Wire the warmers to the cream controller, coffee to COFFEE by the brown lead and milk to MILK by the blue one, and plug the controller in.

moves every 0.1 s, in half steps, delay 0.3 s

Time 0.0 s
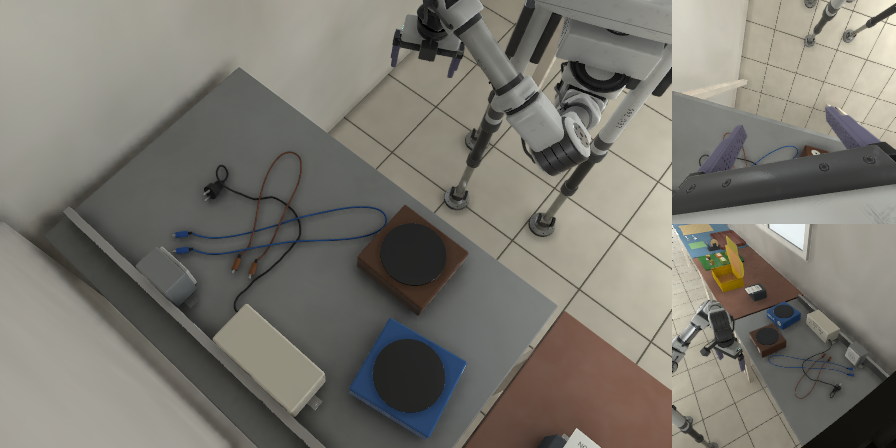C567 R547746450497600506598505479110e607734393

hold
R500496500
R500484500e500484500
R500468500e500466500
R500452500e500452500
R500444500e500448504
R500446500e498452504
R500452500e499454502
R500456500e500456500
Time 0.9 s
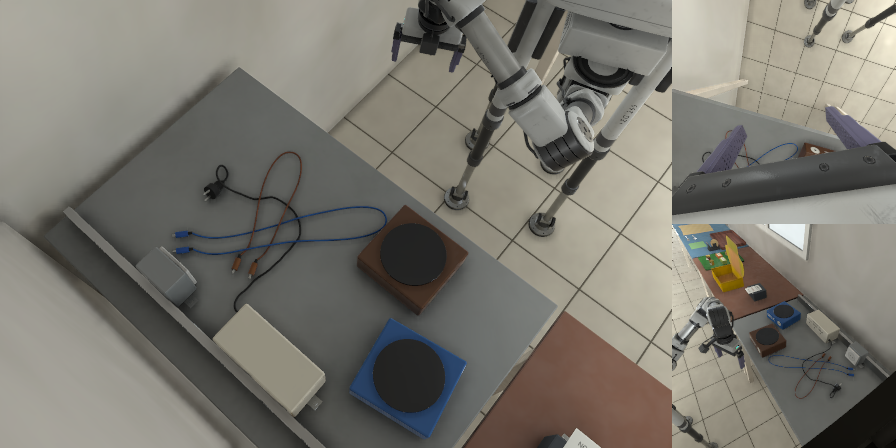C567 R547739449497600506598505479110e607726394

R500458500e500456500
R500456500e500456500
R500458500e501456498
R500462500e502458496
R500474500e501466494
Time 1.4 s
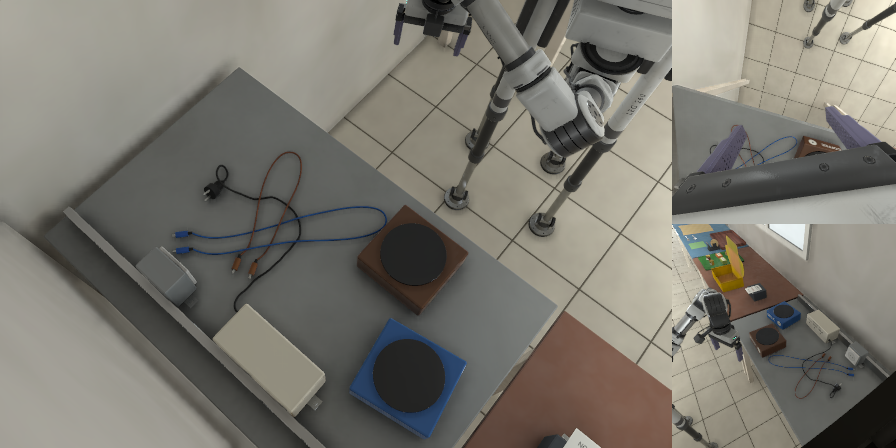C567 R547728450497600506598505479110e607717394

hold
hold
hold
hold
hold
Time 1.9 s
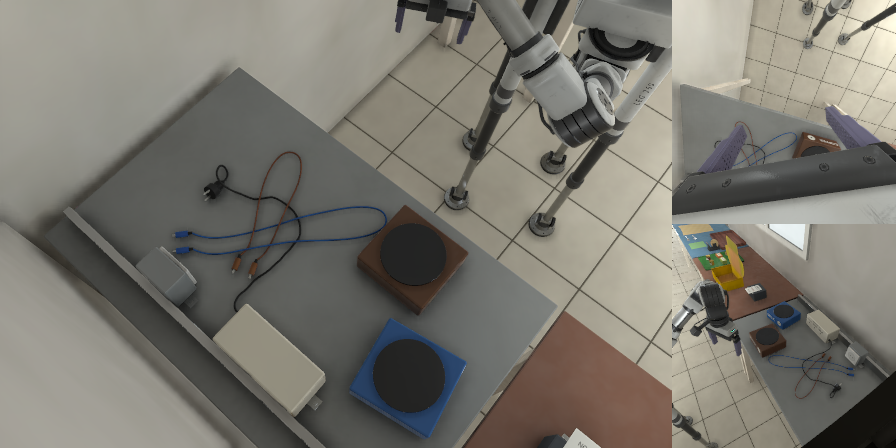C567 R547720450497600506598505479110e607708393

hold
B503497500
B510491500
B520482500
B530473500
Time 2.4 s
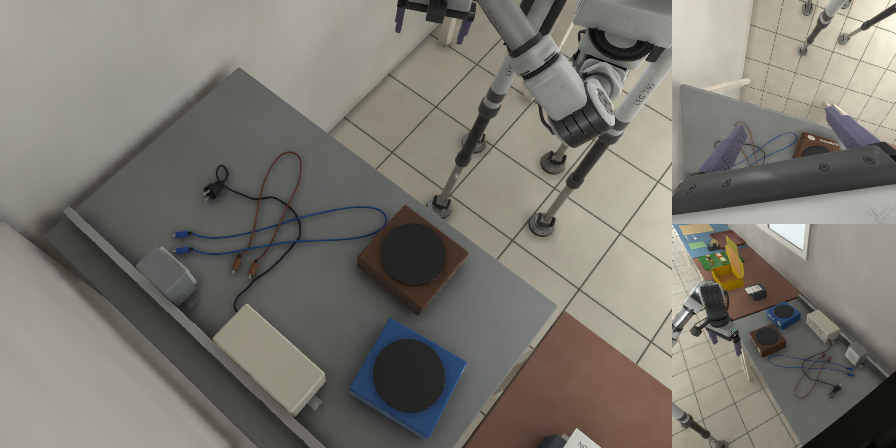C567 R547720450497600506598505479110e606708393

B538466500
B543462500
B546459500
B546459500
B544461500
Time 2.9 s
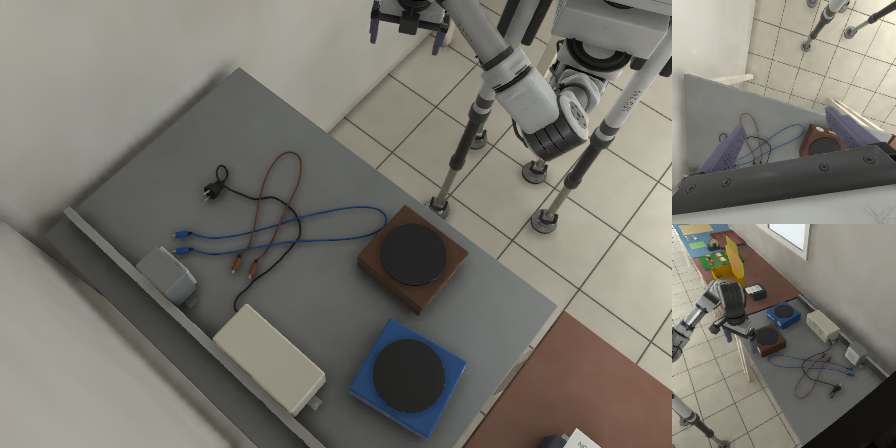C567 R529720440497600506598505479110e589708384

B539465500
B532471500
B523479500
B513488500
hold
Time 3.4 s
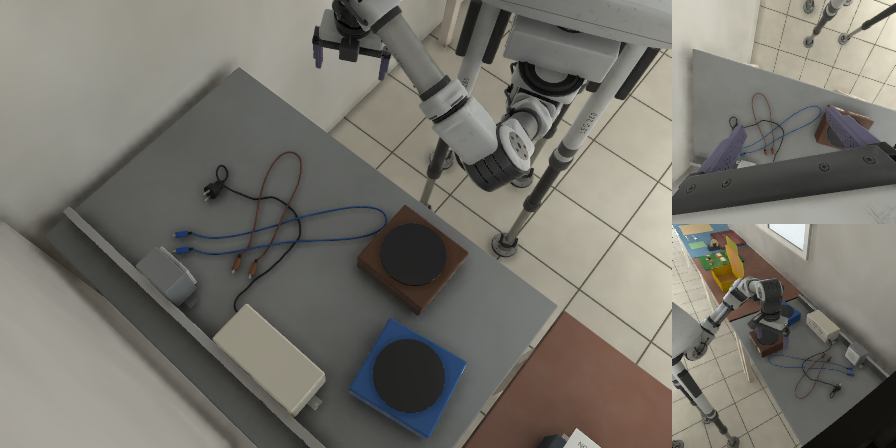C567 R505721426497600507598504479110e565708370

hold
hold
hold
hold
hold
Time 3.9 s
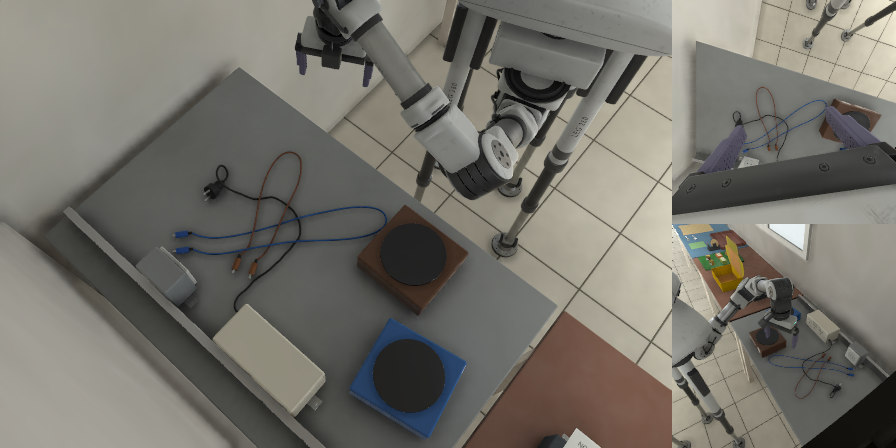C567 R501720424497600506598505479110e561708368

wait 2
R497504492500494500500
R495512479499486502500
R491522464498474504500
R489530447497462505500
R487538428496450507500e540516469
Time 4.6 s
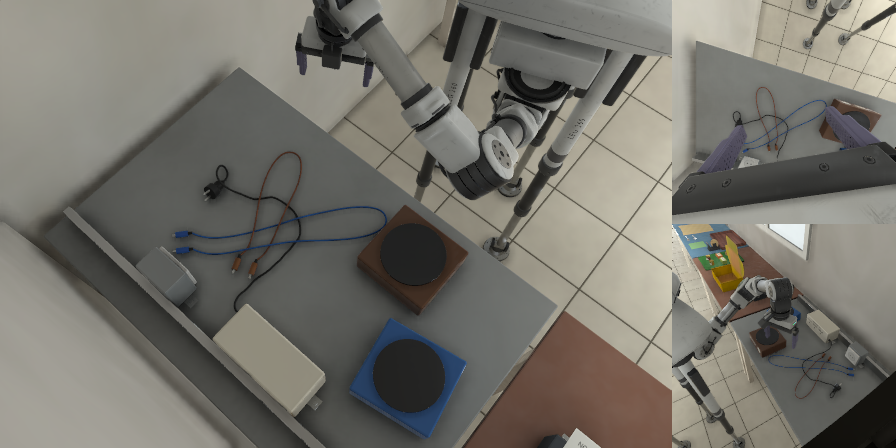C567 R501721423496600506598505482110e562708367

R489546411495440509500e548522462
R492554397497430510500e561524459
R499560383496424512500e574522459
R507566371497418514500e586526458
R519568361495414518500e596528461
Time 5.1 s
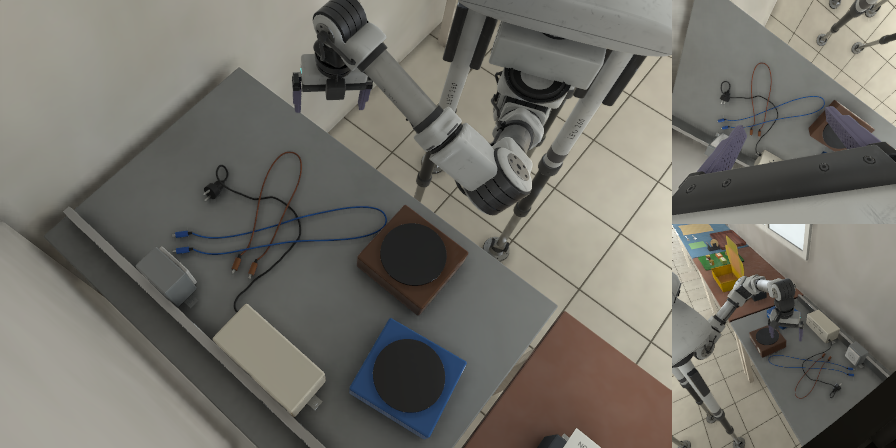C567 R498729410490600502598509515110e569711361

R532572357496410521500
R546574355498408521500
R559574357499408524500
R571572364500410527500
R579568374499412529500
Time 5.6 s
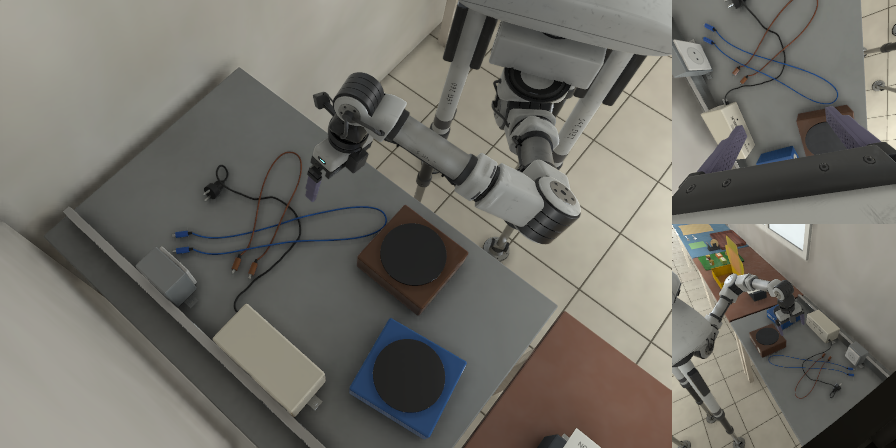C567 R501745377480597488562522575110e591718352

R586566387501416530500
R593562401501420530500
R595558414503426530500e613532528
R592552428503432530500e605526535
R585546442503440529500e595522539
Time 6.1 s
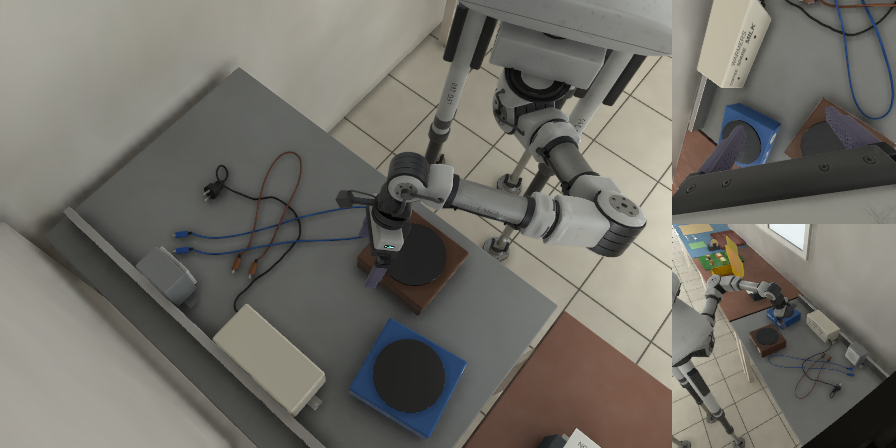C567 R518763344474592471487527595110e622726350

R578538457502448528500e586526539
R571534466503454526500e572524539
R560528474503462521500e561520535
R549522482503468517500e547514531
R537516489502476514500e535510524
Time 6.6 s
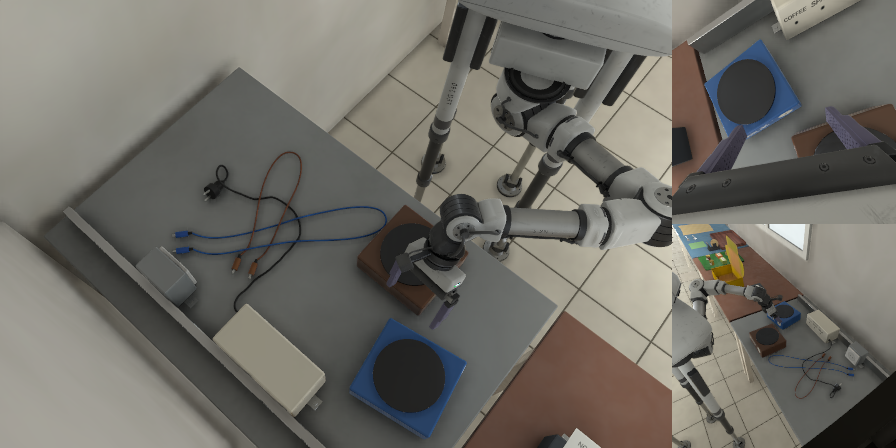C567 R542776326471585456429512570110e651735360

R526510493502484510500e525510517
Re513504509
R503502499499498502500
R500500500
hold
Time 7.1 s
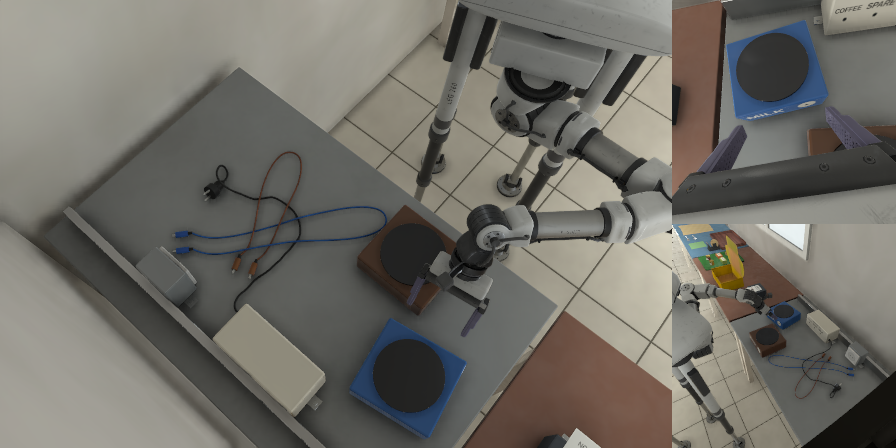C567 R552781323470582451415500552110e659738366

hold
R500514496501500498460
R500526491501500498460
R499532488500500500460
R499532488500500500460
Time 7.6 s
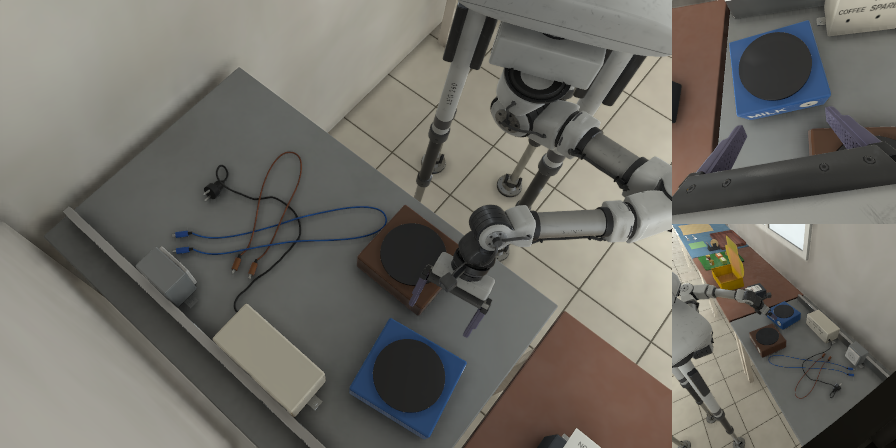C567 R552781323470582451415500552110e659738366

R498532490500500500460
R498534490500500500460
R498534490500500500463
R500534491
R497532492
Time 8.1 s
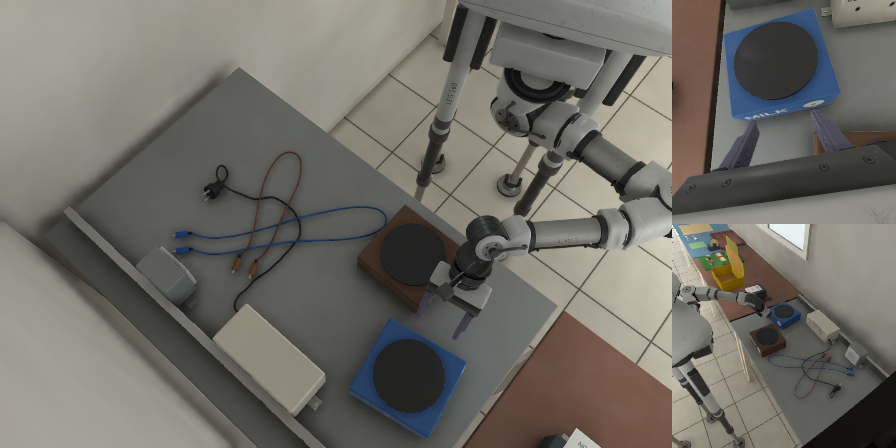C567 R552788320470582451415500552067e659742365

R496530491
R493520487
R490510484
R489502481
R488500483
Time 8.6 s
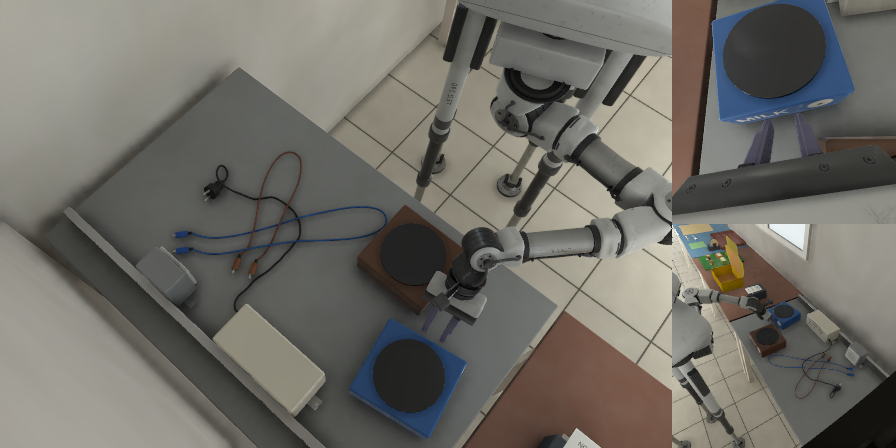C567 R551797318470582451415500552030e657747363

R491498482
hold
hold
hold
hold
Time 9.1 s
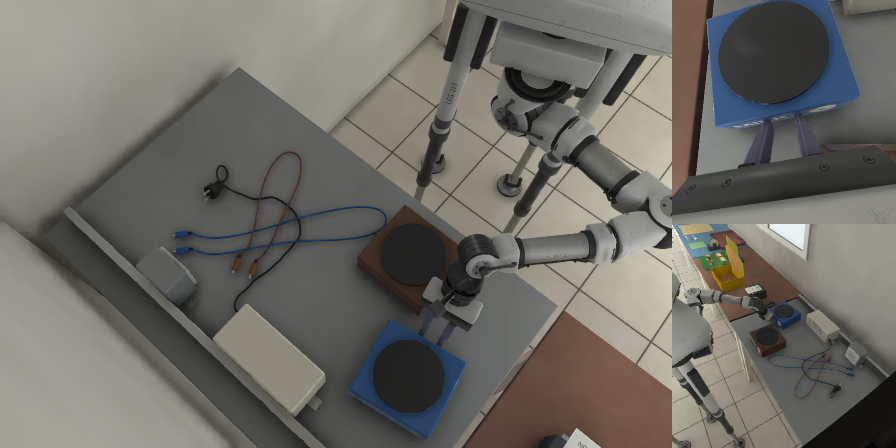C567 R550798315471583452415500552030e655747361

R491500482
R486500475
R482500469
R481500463
R479500458
R479498458
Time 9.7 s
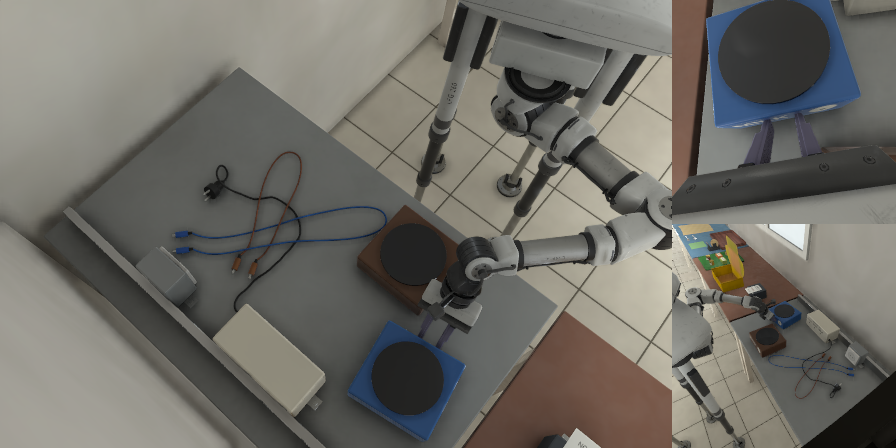C567 R549798315471583453415500552030e654747360

R478498460
R479498462
R484498470
hold
hold
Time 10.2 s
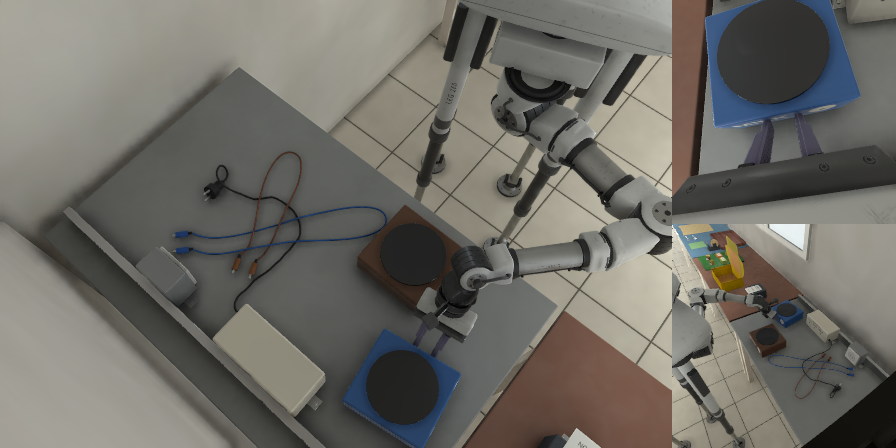C567 R546798310471583453415500552030e651747358

R493500483
hold
R496500489496498503500
R496500489
R497494492
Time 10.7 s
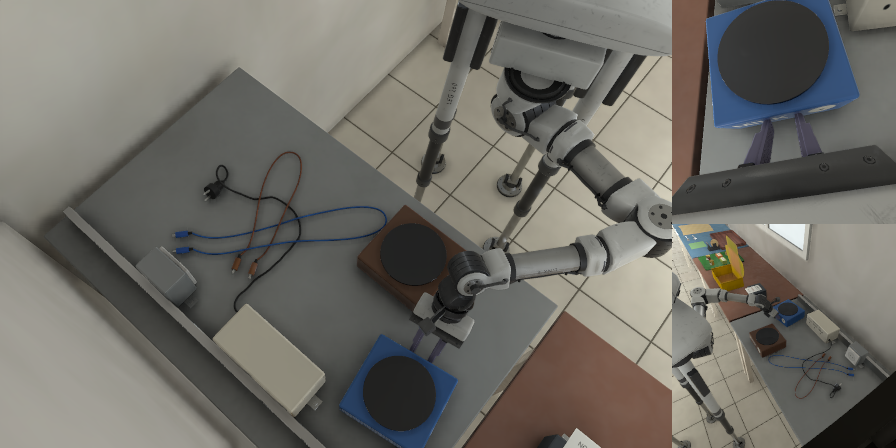C567 R545798308471583452415500552030e650747357

R500478500496500503500
R495460511496504503500
R476446530497508501500
R450448546500514500496
R420468551500516500500
R401488549500518500500
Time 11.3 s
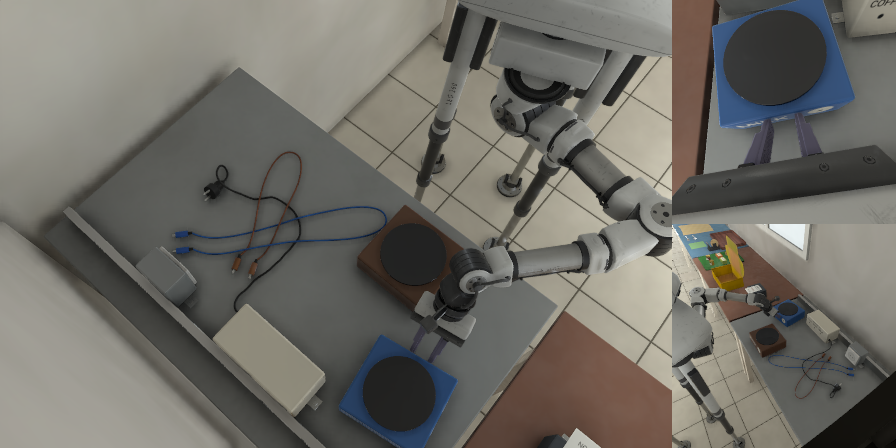C567 R544793309469582452416500554030e650744358

R391500548500520500500
R391500548500520500500
R391502548499518502500
R391500548499518502500e408490474
R391502548499520502500e408494478
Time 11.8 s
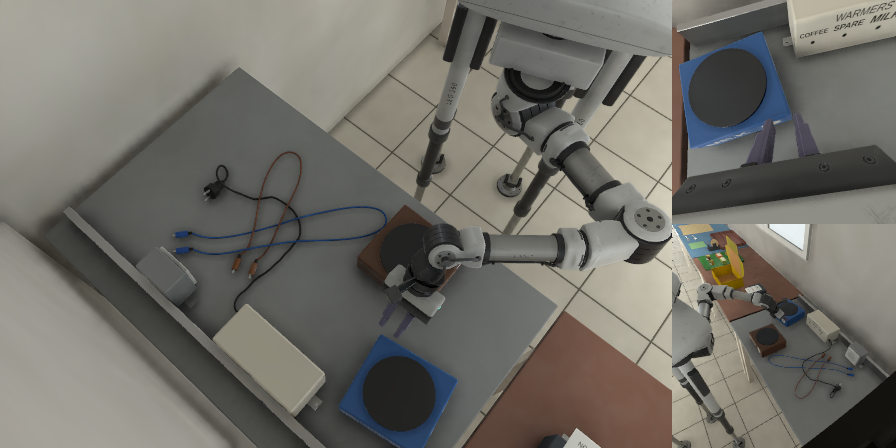C567 R522787321463582457425500566026e633741349

R392500549500520500500
R392502549500520500500
R391500548500520500500
R391500548499518502500
R392500549499518502500
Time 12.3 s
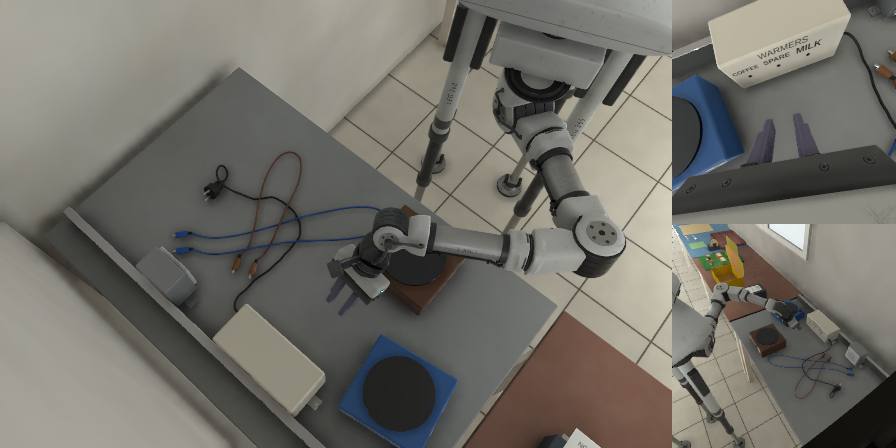C567 R495787333456582463436500577026e609740344

R393502547499518502500
R393502547500520500500
R392500549500520500500
R392500550499520502500
R392500549499518502500
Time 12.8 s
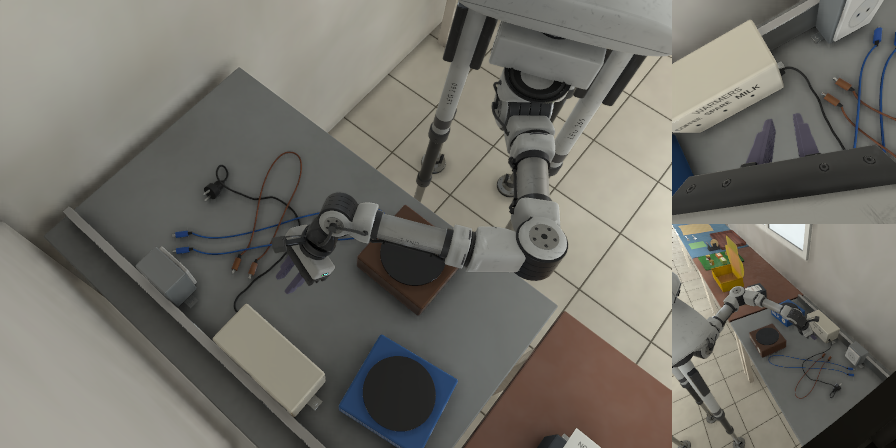C567 R468787345450581470449500586026e584742345

R393502547499518502500
R392500549499520502500
R392502549499520502500
R392500549500518500500
R399506545500518500500
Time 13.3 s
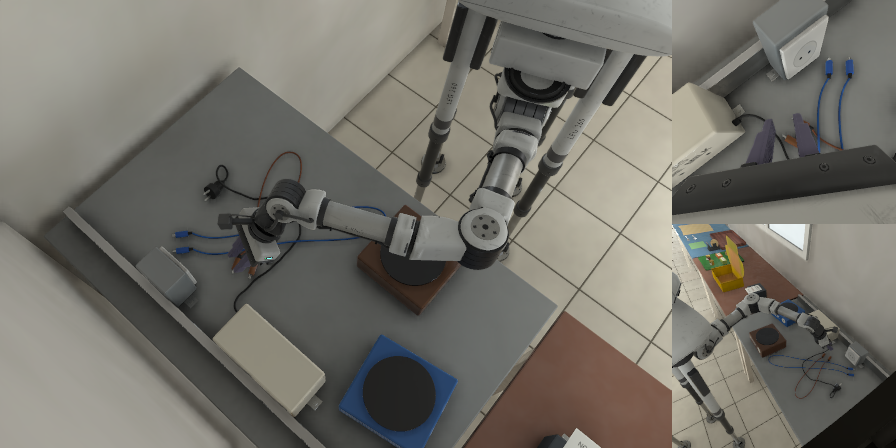C567 R441788357446581479464500593026e560745353

R410518540501518503500
R432532528499516502500
R462538517499510502500
R486534506499506502500
hold
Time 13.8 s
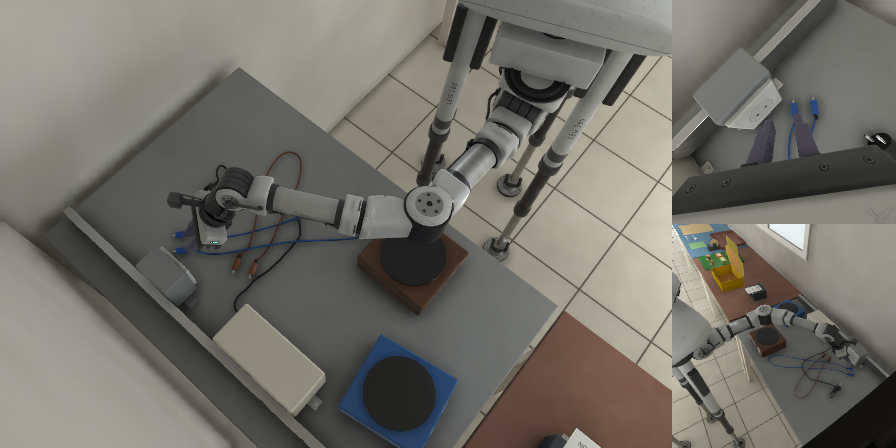C567 R418789368443581487478500598026e542748365

hold
hold
R500500500
hold
R498506499500500500506
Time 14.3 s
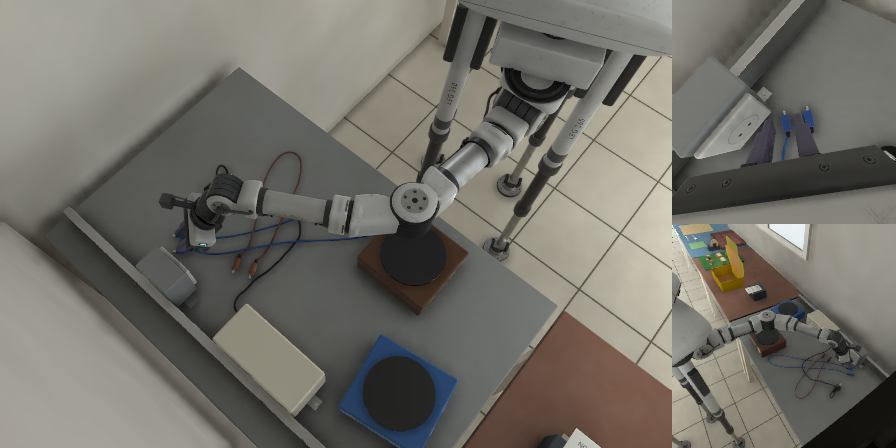C567 R413795370442581490484500599026e538752368

R495520497500502500500
R493536496
R493548496
R495548497
R496538498
R498524499
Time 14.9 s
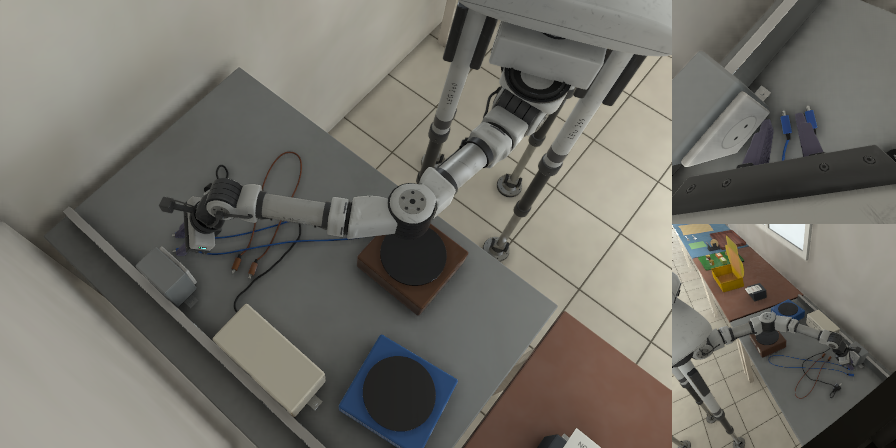C567 R412800370442581491484500599032e537754369

R500512500
hold
hold
R500500500501500498468
hold
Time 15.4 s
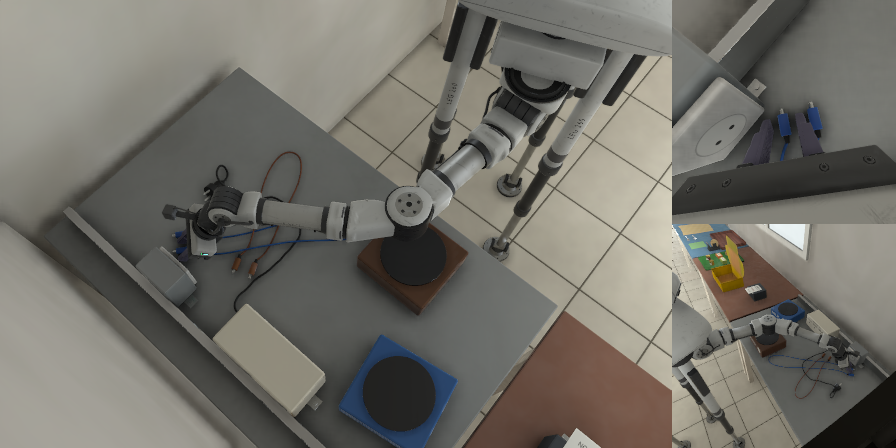C567 R412807369442581491484500599032e536758369

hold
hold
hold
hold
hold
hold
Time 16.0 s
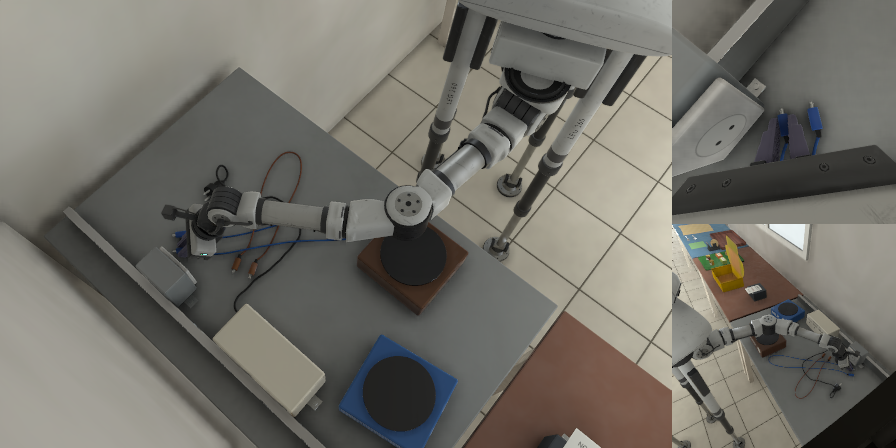C567 R412807369442581491484500599012e536758370

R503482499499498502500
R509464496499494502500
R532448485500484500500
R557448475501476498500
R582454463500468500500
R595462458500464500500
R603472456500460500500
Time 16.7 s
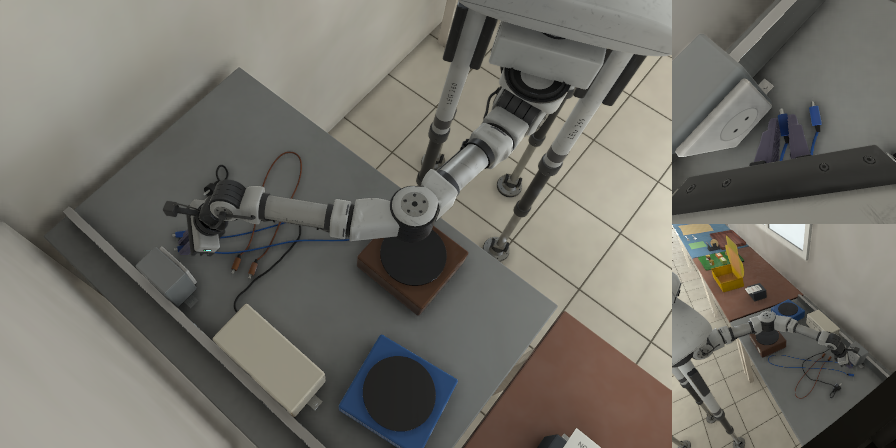C567 R418798367443581485475500597013e541752365

R607476458501460498500
R609484457501460498500
R609490457501460498500
R608500459501460498500
R609506461501460498500
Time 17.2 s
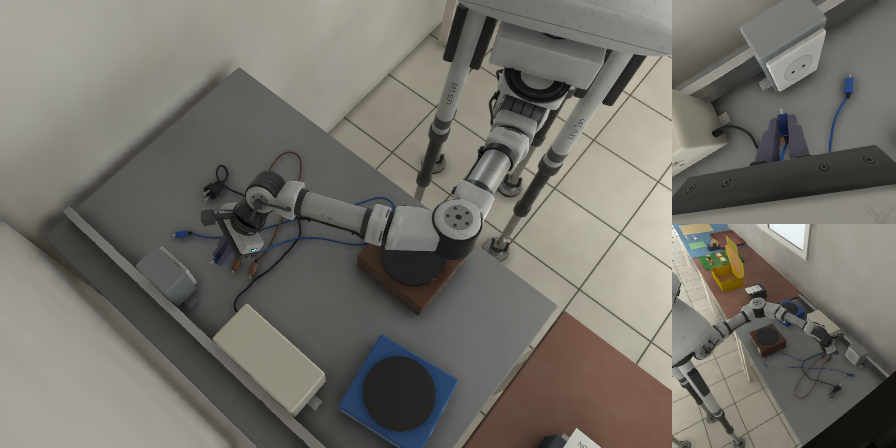C567 R440791358449581469448500586012e556745355

R609510461500458500500
R611512462500458500500
R610512464501462498500
R608512463501466498500
R604510463501470498500
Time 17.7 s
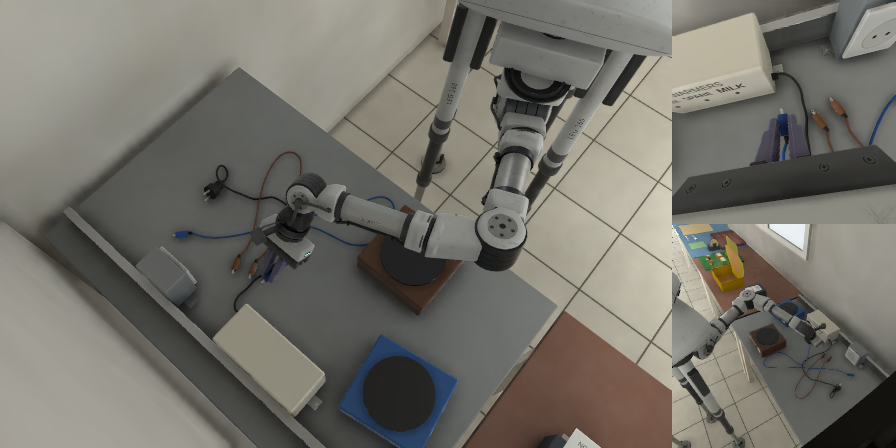C567 R470792347464581453420499560012e577739347

R601510464501476498500
R598510466501482498500
R595510467500486500500
R590508469500490500500
R585506469
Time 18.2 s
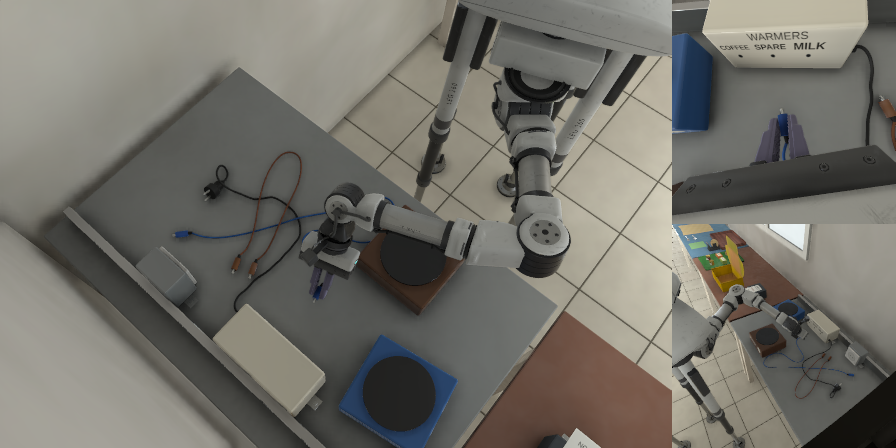C567 R496795338476581446408500540012e596738344

R582506470
R581506469
R577506472500502500500
R573504474
R560504479500502500500e568496521
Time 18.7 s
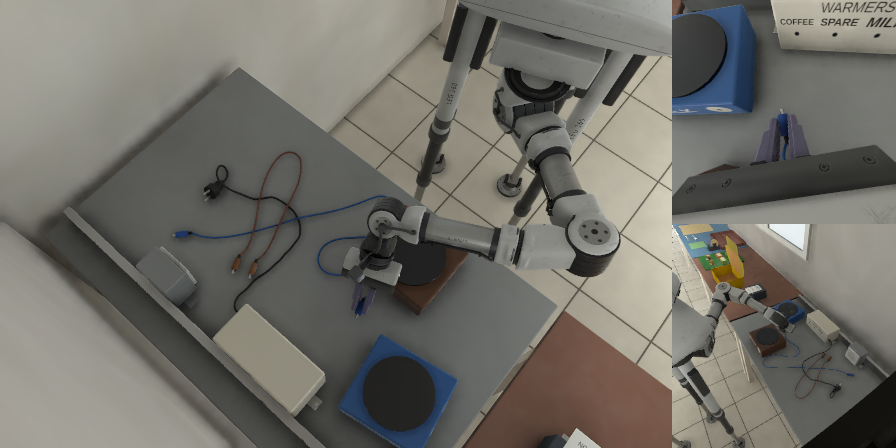C567 R517797330479581445407500536012e618739346

R544504484501502498500
R522502491
hold
hold
hold
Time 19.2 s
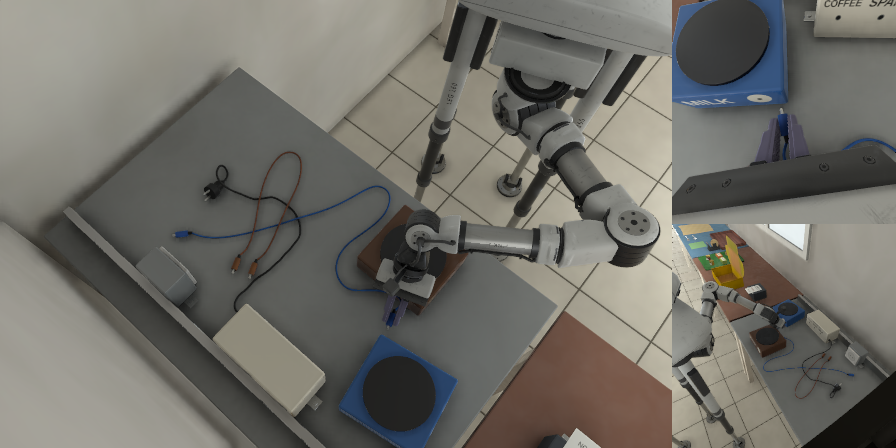C567 R530798325478581446407500538012e633739350

R503502495499504502500
R505502489499510502500
R507504486500514500500
R507502486500516500500
R511504483500516500500
R514502480500514500500
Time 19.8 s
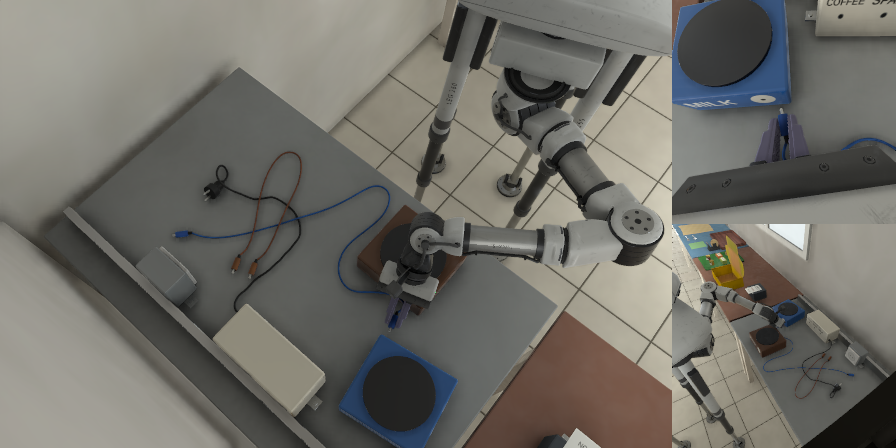C567 R531798324476581446408500540012e635739351

R517502480500510500500
R518502482
R514502489500502500500
hold
hold
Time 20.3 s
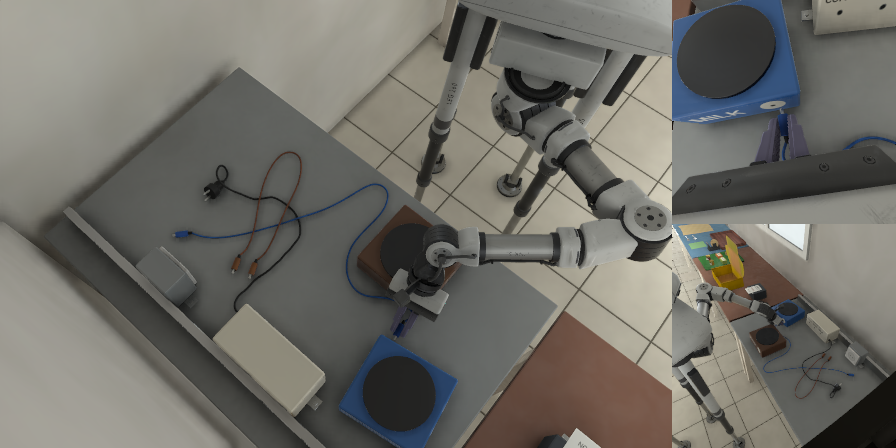C567 R534798319470581450414500551012e642741354

hold
R495500493
R491500487
R488500483
R488500483499500502500
R487498478
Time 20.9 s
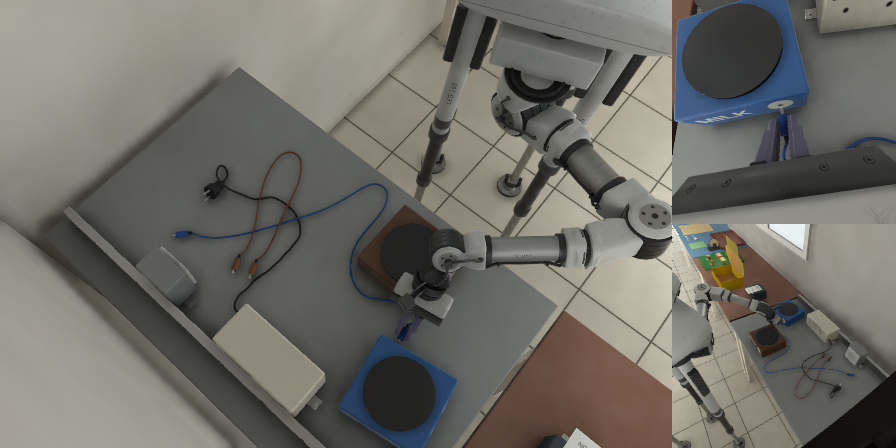C567 R535799318470581450414500552012e643741354

R485498477496500504500
R488498478
hold
hold
hold
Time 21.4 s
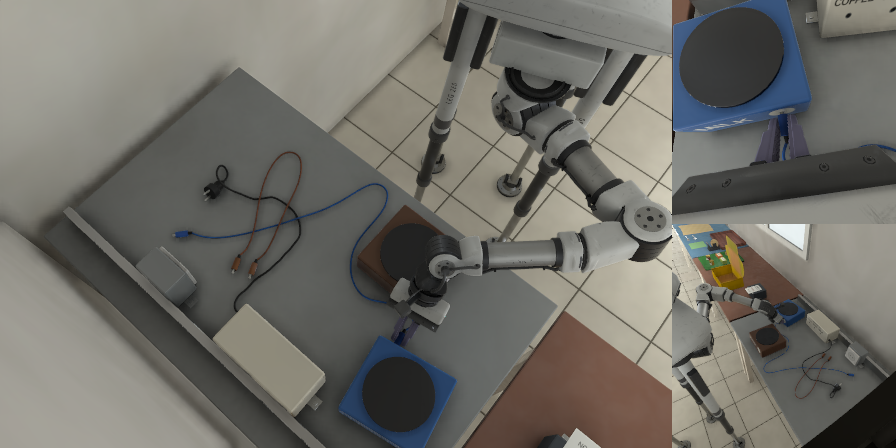C567 R533799315470582451414500552012e641742353

R494500490501498512500
R494502490509496522500
R494504490512498529500
R494502490514498530500
R496502491515498528500
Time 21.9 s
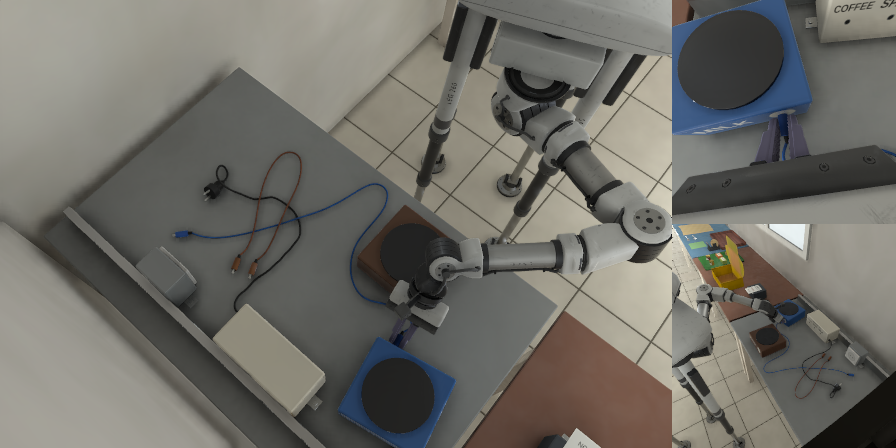C567 R532799315466581451414495551012e641743353

R496502491515498528500
R496504491514500530500
R496504491511500526500
R495504493500498504500
R495504493488498480500e475458483
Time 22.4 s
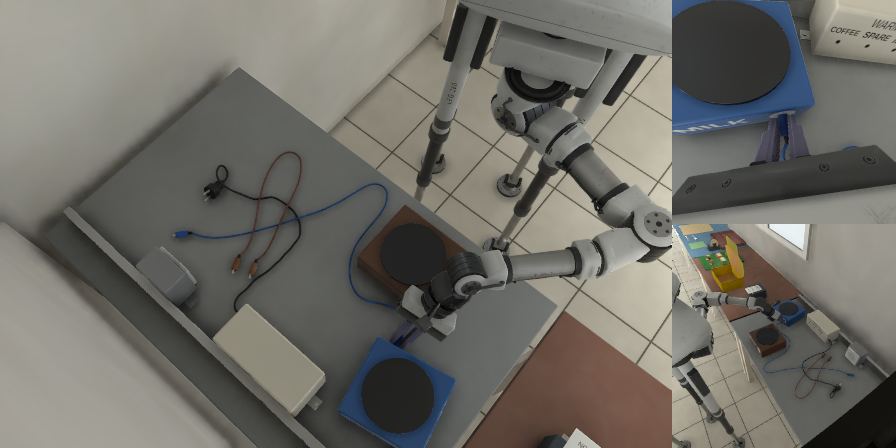C567 R532799314448577462418468548012e650754357

R496504491479500467500
R496504491477502466500
R496504491479500467500
R496504491479500467500
R496504491478500464500
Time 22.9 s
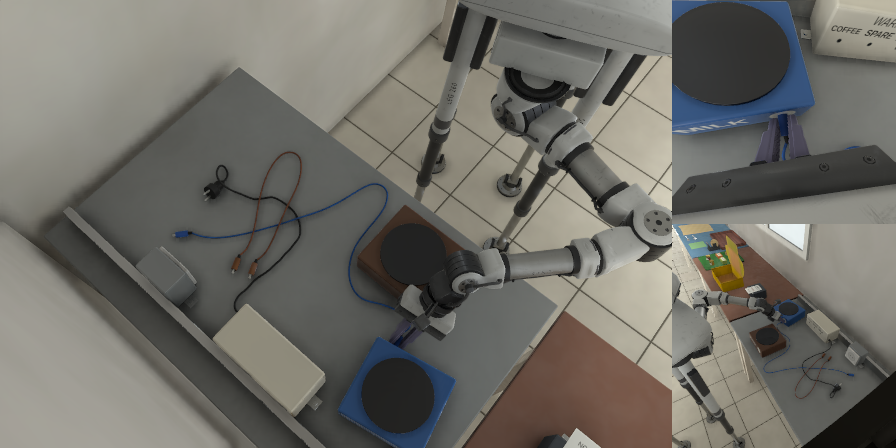C567 R532799314456579457416480550012e647749355

R496504491478502464500
R494504490477502466500
R494502490480502472500
R494502490493502492500
R494504490508502515500
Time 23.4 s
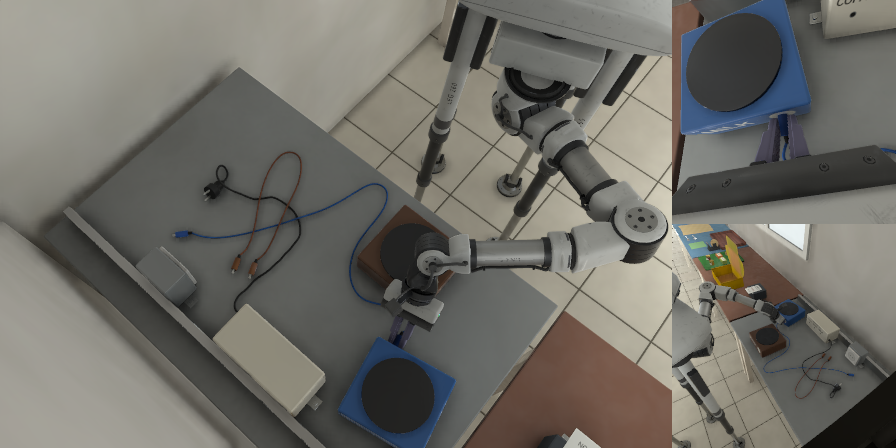C567 R532799314481580443415515550012e633737350

R494504490515502532500
R494504490515500532500
R494504490509500522500
hold
hold
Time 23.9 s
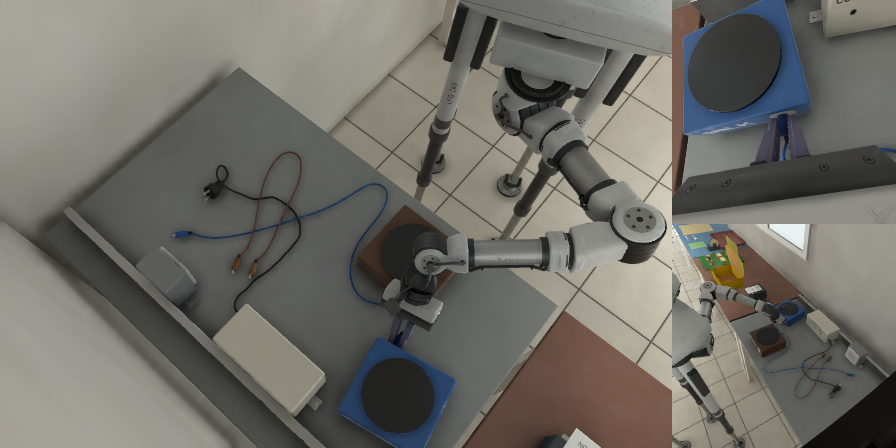C567 R532799314473581447414504551012e637740351

R494504490505500516500
R494504490514500530500
R494504490519502537500
R494504490517500533500
R494504490503500513500e511512505
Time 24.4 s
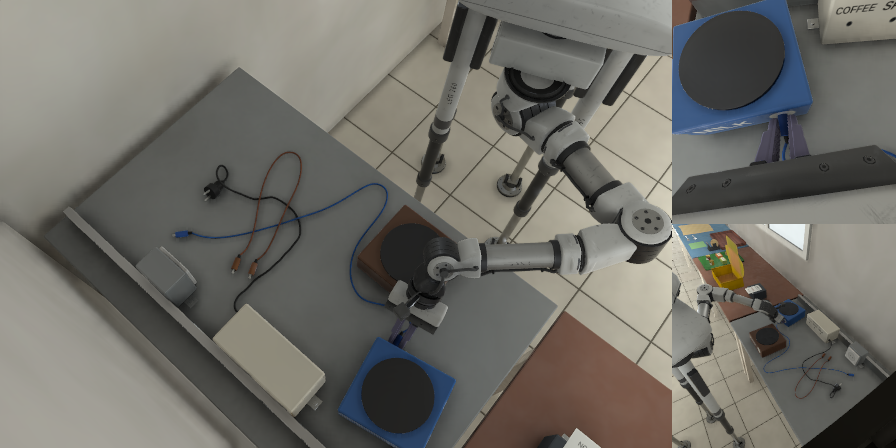C567 R532799314464580453414490550012e643746353

R494504490490500488500e480476490
R494504490482500473500
R494504490480500469500
R494504490479502471500
R493504487480502469500
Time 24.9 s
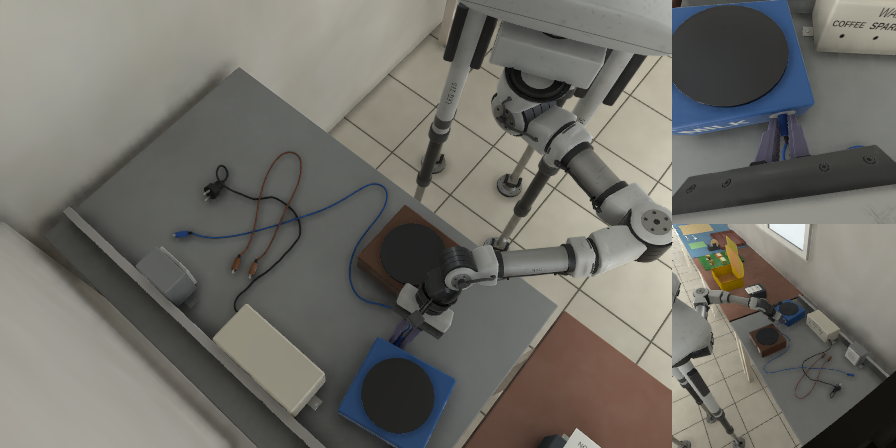C567 R532799314461580455414486550012e644746354

R493504487480502469500
R493502487481502475500
R495502488492502494500
R494502490504502513500
R494502490511500526500
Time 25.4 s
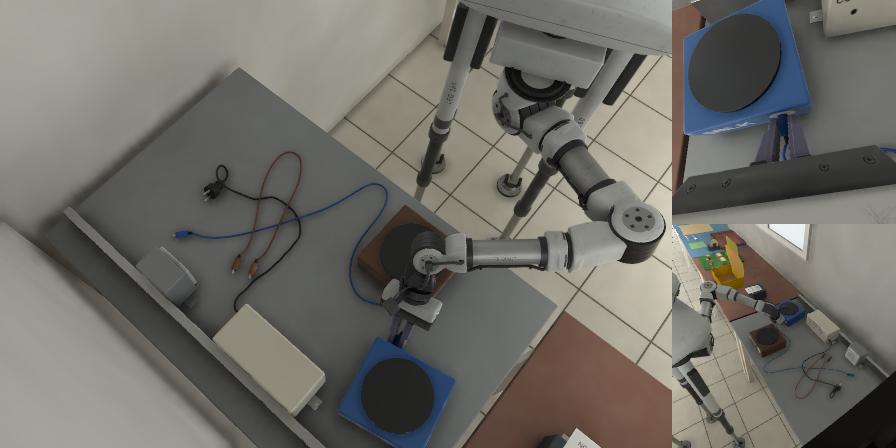C567 R532799314482580442415516550012e632736350

R495502488511500526500
R495502488506500519500
hold
hold
R498502495499500502500
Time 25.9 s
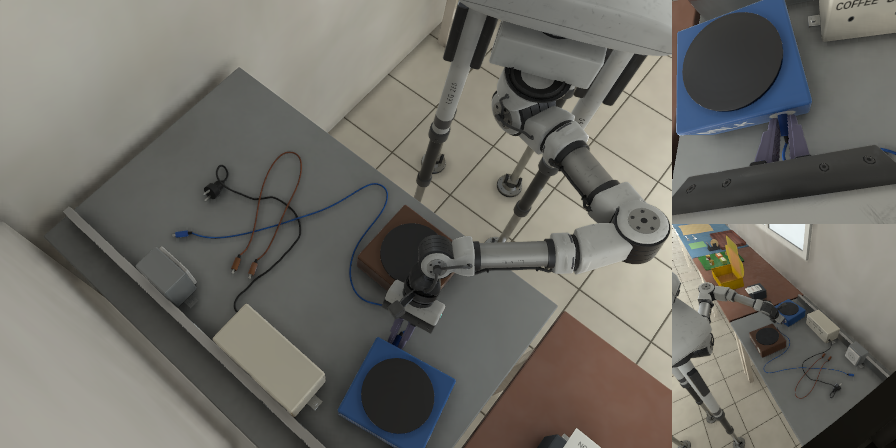C567 R532799314472581449414502551012e637740351

R500502500500500500500
R501502503
hold
hold
R501502503500500500512
